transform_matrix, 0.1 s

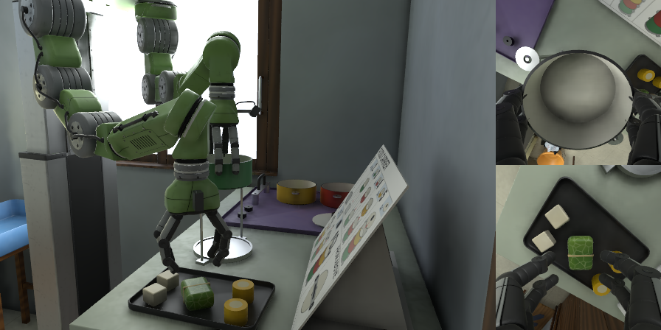R 531 -323 89, 0 0 -100, 71 70 0, 60, tips 18 -38 147, 18 38 146, -18 38 146, -18 -38 146. L 467 -92 218, 0 -1 -100, 60 -80 0, 126, tips 18 73 145, 18 -74 145, -18 -73 145, -18 72 146. Base. Camera 878 -874 384, -40 90 -19, 91 40 1
right matrix: -0.704 0.711 0.003 0.531 0.711 0.704 0.001 -0.323 -0.001 0.003 -1.000 0.089; gripper: 0.060; thumb: 0.018 -0.038 0.147; index: 0.018 0.038 0.146; middle: -0.018 0.038 0.146; ring: -0.018 -0.038 0.146
left matrix: 0.800 0.601 -0.004 0.467 0.601 -0.800 -0.007 -0.092 -0.008 0.003 -1.000 0.218; gripper: 0.126; thumb: 0.018 0.073 0.145; index: 0.018 -0.074 0.145; middle: -0.018 -0.073 0.145; ring: -0.018 0.072 0.146
base: 0.000 0.000 0.000

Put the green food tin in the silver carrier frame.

right matrix: -0.704 0.711 0.002 0.531 0.711 0.704 0.001 -0.323 -0.001 0.002 -1.000 0.089
left matrix: 0.799 0.601 -0.004 0.467 0.601 -0.799 -0.007 -0.093 -0.007 0.003 -1.000 0.213; gripper: 0.116; thumb: 0.017 0.039 0.150; index: 0.019 -0.023 0.150; middle: -0.017 -0.024 0.150; ring: -0.017 0.021 0.150
